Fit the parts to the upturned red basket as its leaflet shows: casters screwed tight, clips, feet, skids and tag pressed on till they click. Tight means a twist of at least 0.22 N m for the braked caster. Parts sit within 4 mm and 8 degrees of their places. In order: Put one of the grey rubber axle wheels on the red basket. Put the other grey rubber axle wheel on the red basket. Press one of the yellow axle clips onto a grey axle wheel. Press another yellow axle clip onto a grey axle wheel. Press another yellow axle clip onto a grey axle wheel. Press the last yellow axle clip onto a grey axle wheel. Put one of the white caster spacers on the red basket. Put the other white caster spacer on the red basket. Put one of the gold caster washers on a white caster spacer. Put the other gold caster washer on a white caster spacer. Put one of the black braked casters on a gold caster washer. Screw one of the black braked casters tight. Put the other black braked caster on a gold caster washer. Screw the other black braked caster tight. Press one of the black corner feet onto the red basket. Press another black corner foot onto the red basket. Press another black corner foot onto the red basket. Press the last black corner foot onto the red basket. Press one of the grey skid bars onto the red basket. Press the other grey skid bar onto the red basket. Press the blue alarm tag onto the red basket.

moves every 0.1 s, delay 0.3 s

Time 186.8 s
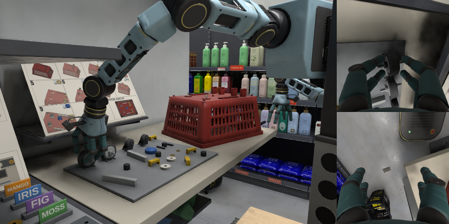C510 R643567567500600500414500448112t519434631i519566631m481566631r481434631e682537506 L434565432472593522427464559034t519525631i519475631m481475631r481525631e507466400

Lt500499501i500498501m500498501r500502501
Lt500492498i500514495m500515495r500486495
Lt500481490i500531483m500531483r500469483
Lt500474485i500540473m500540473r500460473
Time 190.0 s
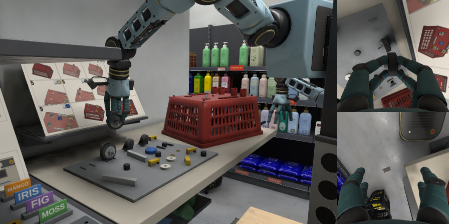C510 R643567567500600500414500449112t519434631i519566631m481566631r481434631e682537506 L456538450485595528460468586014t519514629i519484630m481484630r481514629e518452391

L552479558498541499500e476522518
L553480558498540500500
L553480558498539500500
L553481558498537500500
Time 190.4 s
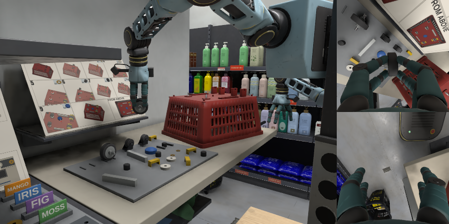C510 R643567567500600500414500448112t519434631i519566631m481566631r481434631e682537506 L474529470500596529503471596014t519514629i519484630m481484630r481514629e515454393

L553481558498535501500
L553482558498533501500
L552483557499530501500
L548485552500524501500
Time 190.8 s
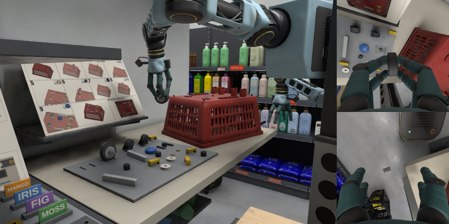C510 R643567567500600500414500448112t519434631i519566631m481566631r481434631e682537506 L492522490512597522547475584014t519514629i519484630m481484630r481514629e505464404

L542489544500518501500t500480490i500539472m500540471r500465478e491524563
L531494532500511500500e496513545
L521499521
L511501510
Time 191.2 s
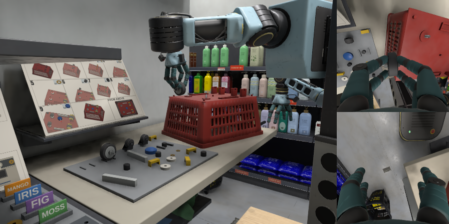C510 R643567567500600500414500448112t519434631i519566631m481566631r481434631e682537506 L510517509518597514575477562014t519514629i519484630m481484630r481514629e495480427

hold
hold
hold
hold
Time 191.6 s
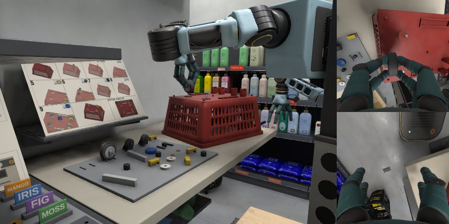C510 R643567567500600500414500448112t519434631i519566631m481566631r481434631e682537506 L519516519519597512581478555014t519514629i519484630m481484630r481514629e494484440

hold
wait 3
L501504499499500503500
L502508500497500505500
L503511501496500507500
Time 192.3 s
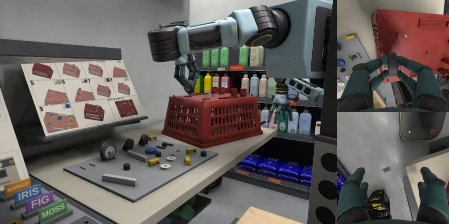C510 R643567567500600500414500448112t519434631i519566631m481566631r481434631e682537506 L519516519519597512581477555014t519514629i519484630m481484630r481514629e494484440

L503511501495500507500
L502510501497500505500
L501509500
hold
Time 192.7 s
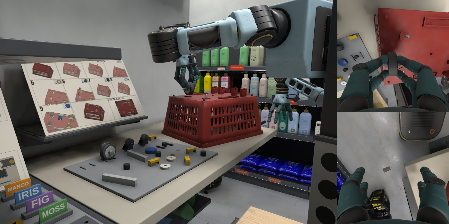C510 R643567567500600500414500448112t519434631i519566631m481566631r481434631e682537506 L519519519513599509582484555014t519514629i519484630m481484630r481514629e495484442

Lt500480491i500539471m500540470r500465479
hold
L501500499
hold
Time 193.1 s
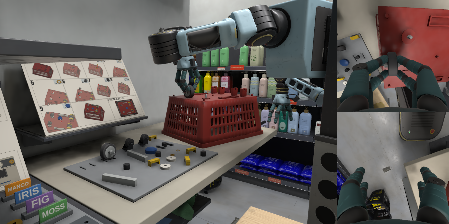C510 R643567567500600500414500448112t519434631i519566631m481566631r481434631e682537506 L519522519510599507582488556014t519514629i519484630m481484630r481514629e495485443

Lt500484493i500532480m500532479r500472485
Lt500495498i500512495m500512495r500490496
Lt500501500i500499500m500499500r500501500
Lt500503500i500497500m500497500r500503500
Lt500503500i500497500m500497500r500503500
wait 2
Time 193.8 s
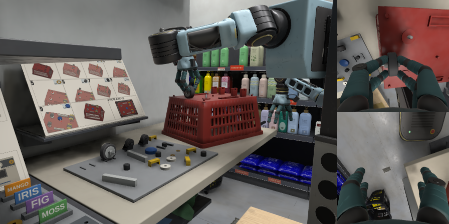C510 R643567567500600500414500448112t519434631i519566631m481566631r481434631e682537506 L519522519510599507582488556016t519516629i519483630m481483630r481516629e495485443

Lt500501500i500498500m500498500r500501500
L501498499t500503501i500498500m500497500r500503501
L501493499t500503502i500497501
L501487499t500505502i500496501m500496501r500505502
L500479501500500501500t500504501i500496501
L499474503499500502500
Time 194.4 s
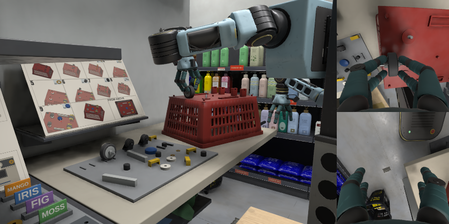C510 R643567567500600500414500448112t519434631i519566631m481566631r481434631e682537506 L519522519510599507582488556023t519519629i519480630m481479630r481519630e495485443

L499475504496500506500t500502500r500502500e500489521
L500480503493499510500m500499500e500485524
L503486499493499509500e499485516
L504491495r500501500e499488506
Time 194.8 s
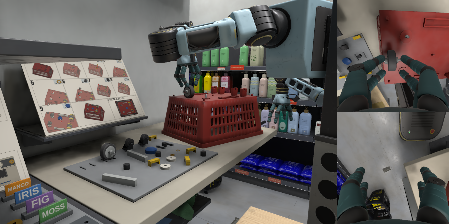C510 R643567567500600500414500448112t519434631i519566631m481566631r481434631e682537506 L519516520509599507582488556032t519524631i519476631m481476631r481523631e495484445

L504496494
hold
hold
hold
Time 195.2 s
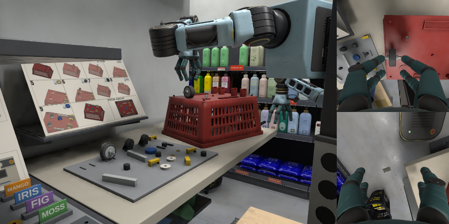C510 R643567567500600500414500448112t519434631i519566631m481566631r481434631e682537506 L519510520500600500582500557034t519525631i519475631m481475631r481525631e494479451

hold
L501504499
L501510499e499499496
L501515499e499498495
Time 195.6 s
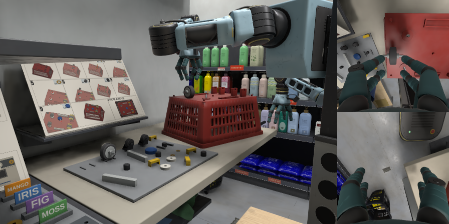C510 R643567567500600500414500448112t519434631i519566631m481566631r481434631e682537506 L519510519500600500582500557034t519525631i519475631m481475631r481525631e494478451

L500517499501499500500e499497494
L500518499e500501496
L501517499
L501515499
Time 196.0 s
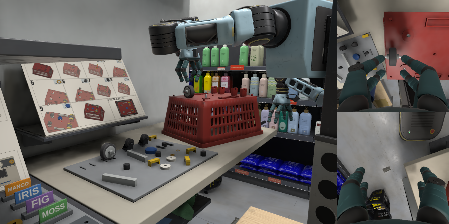C510 R643567567500600500414500448112t519434631i519566631m481566631r481434631e682537506 L519513519500600500582500557034t519525631i519475631m481475631r481525631e494478450

L501513499500500500500
hold
hold
hold
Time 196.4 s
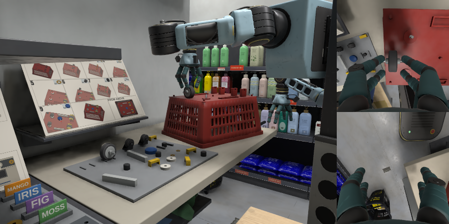C510 R643567567500600500414500448112t519434631i519566631m481566631r481434631e682537506 L519519519500600500582500558034t519525631i519475631m481475631r481525631e494479448

L501500499t500494500i500506500m500506500r500494500
Lt500495500i500504500m500504500r500495500
Lt500492498i500513496m500514496r500487496
Lt500496500i500504500m500505500r500496500
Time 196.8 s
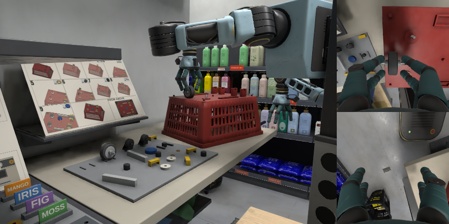C510 R643567567500600500414500448112t519434631i519566631m481566631r481434631e682537506 L519521519500600500582500558033t519525631i519475631m481475631r481525631e494480448

Lt500496500i500504500m500504500r500496500
Lt500499500i500502500m500502500r500498500
Lt500488495i500520491m500520491r500480491
Lt500478489i500534480m500535479r500466480
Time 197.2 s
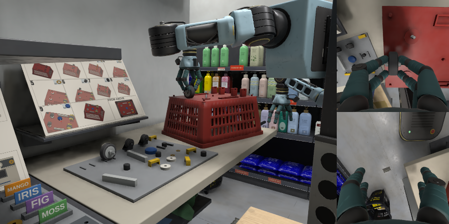C510 R643567567500600500414500448112t519434631i519566631m481566631r481434631e682537506 L519521519500600500582500558019t519518630i519483630m481483630r481517630e494480448

Lt500474485i500538474m500539473r500461473
Lt500475486r500462474
Lt500476487m500537474
hold
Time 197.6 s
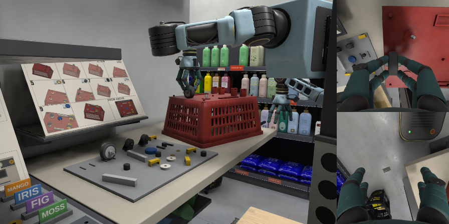C510 R643567567500600500414500448112t519434631i519566631m481566631r481434631e682537506 L519522519500600500582500558014t519515630i519486630m481485630r481515630e494480448

hold
L501493499
L503487500500499500500
L513482504500495500500
L525481508500489500500
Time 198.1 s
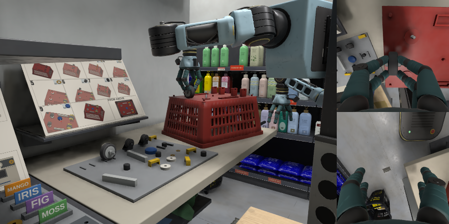C510 R643567567500600500414500448112t519434631i519566631m481566631r481434631e682537506 L519521519500600500582500558013t519515629i519486630m481485630r481515630e494480448

L538480513500478500500e505492532
L547481516500468500500e508485539
L550483517500461500500e509478539
L549485516500458500500e511480538
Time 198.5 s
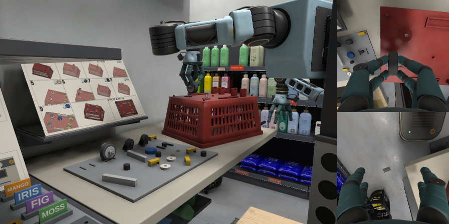C510 R643567567500600500414500448112t519434631i519566631m481566631r481434631e682537506 L525516521500600500577500564013t519515629i519486630m481485630r481515630e494479451

L546487515500457500500e513483538
L544490514500458500500e516480535
L544494514500458500500e517482533
L545497515500457500500e520487534
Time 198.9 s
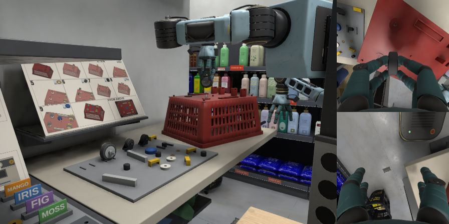C510 R643567567500600500414500448112t519434631i519566631m481566631r481434631e682537506 L541510527499600500540500592013t519515629i519486630m481485630r481515630e497473465

L548499516500457499500e524492536
L550500517501457499500
L551502517501462499500
L549503516501468500500
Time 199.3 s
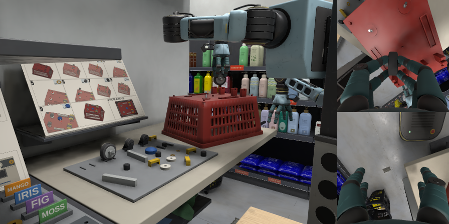C510 R643567567500600500414500449112t519434631i519566631m481566631r481434631e682537506 L557508532499600499489501599013t519515629i519486630m481485630r481515630e504467477

L538505513500479500500
L526506508
L513504504
hold
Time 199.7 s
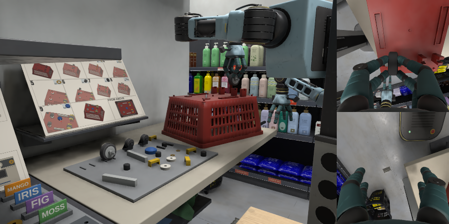C510 R643567567500600500414500448112t519434631i519566631m481566631r481434631e682537506 L575509538499600499448501585013t519515629i519486630m481485630r481515630e514465490

L500500499501500499500
hold
Lt500477488m500538473
hold
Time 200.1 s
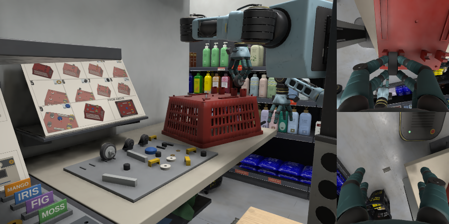C510 R643567567500600500414500448112t519434631i519566631m481566631r481434631e682537506 L580511540500600499443501582013t519515629i519486630m481485630r481515630e519465494

hold
L499499498
hold
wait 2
L500505499
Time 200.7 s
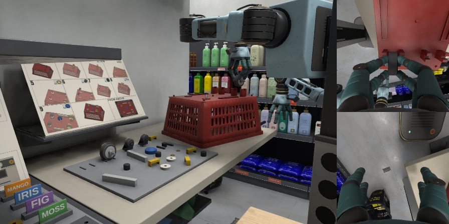C510 R643567567500600500414500448112t519434631i519566631m481566631r481434631e682537506 L580511540500600499443501582013t519515629i519486630m481485630r481515630e519465494

L500510499
L500514499
L500515499
L500513498
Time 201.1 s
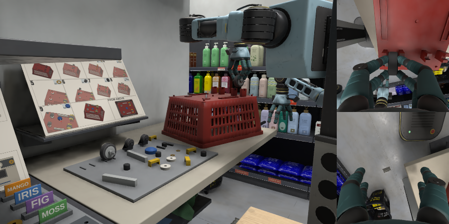C510 R643567567500600500414500448112t519434631i519566631m481566631r481434631e682537506 L579512540500600499443501582013t519515629i519486630m481485630r481515630e519465494

L500511498
L500509498
L500509499
L500508499
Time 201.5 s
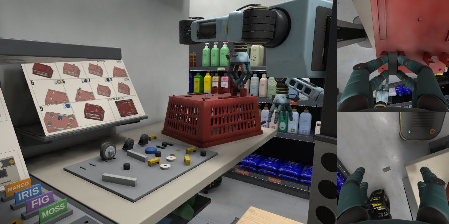C510 R643567567500600500414500448112t519434631i519566631m481566631r481434631e682537506 L579517540500600499443501582013t519515629i519486630m481485630r481515630e519467494

L500507499
L500504498
hold
hold
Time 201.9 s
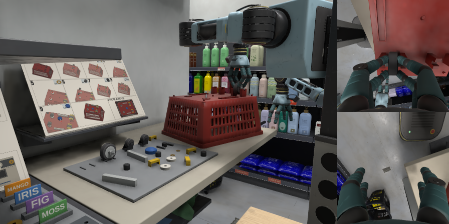C510 R643567567500600500414500448112t519434631i519566631m481566631r481434631e682537506 L579520540500600499443501582013t519515629i519486630m481485630r481515630e519469494

hold
L500500499t500488495i500521489m500522489r500479489
Lt500501500i500501500m500501500r500501500
Lt500502500i500498500m500498500r500502500
Lt500503500i500496500m500496500r500503500
Lt500502500r500502500
hold
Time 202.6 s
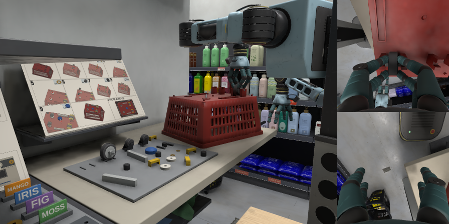C510 R643567567500600500414500448112t519434631i519566631m481566631r481434631e682537506 L580521540500600499443501582015t519516629i519485630m481485630r481516630e519470494

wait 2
L500496498i500498500m500498500r500502500
L499491498t500501500
L497484497t500504501i500495501m500494501r500505501
L494480495t500505501i500495501r500505501
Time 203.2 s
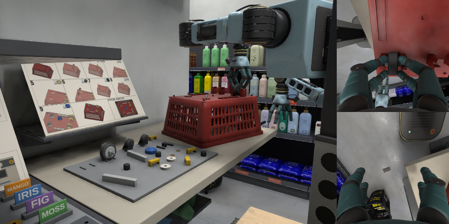C510 R643567567500600500414500448112t519434631i519566631m481566631r481434631e682537506 L580521540500600499443501582020t519518629i519482629m481482630r481518630e519470494

L486481490i500495501
L474487483501499501500t500503501m500497501
L459494475501498501500i500498501
L447499468502498502500r500501500
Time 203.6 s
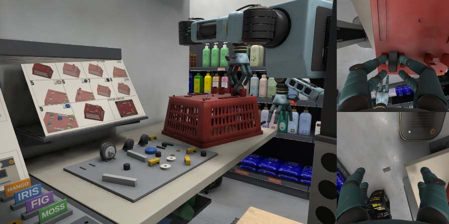C510 R643567567500600500414500448112t519434631i519566631m481566631r481434631e682537506 L579516540500600499443501582027t519522630i519479630m481478630r481522630e518468493

L439503463503497502500
L436505460503497503500
L435507458503496503500
L435508458503496504500
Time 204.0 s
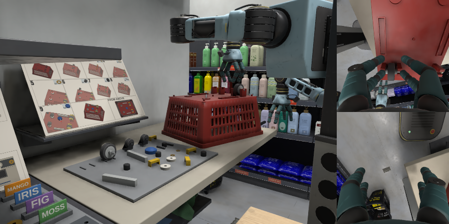C510 R643567567500600500414500448112t519434631i519566631m481566631r481434631e682537506 L567513533499600501442499581033t519525631i519475631m481475631r481524631e508467483

L434508459503496504500
L435508459503496504500
L436508460503495504500
L439508461503495505500
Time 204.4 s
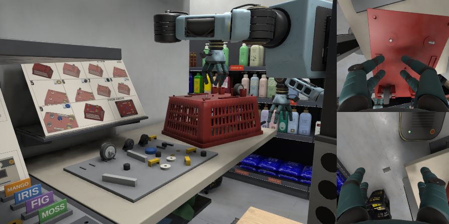C510 R643567567500600500414500448112t519434631i519566631m481566631r481434631e682537506 L544516519496600506438493578034t519525631i519475631m481475631r481524631e496469459

L440509462503495505500
L440513461503495505500
L440517458504495505500
L441522456504495505500
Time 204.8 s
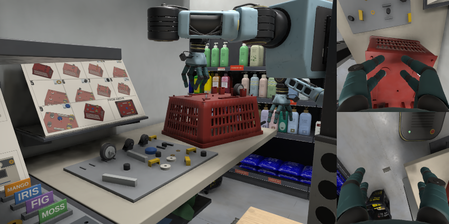C510 R643567567500600500414500448112t519434631i519566631m481566631r481434631e682537506 L521518506492599511435487575034t519525631i519475631m481475631r481525631e494471431

L443525453504495505500e531498446
L445526452504495505500e532497453
L446527451504496505500e531498461
L447527450503496505500e528497469
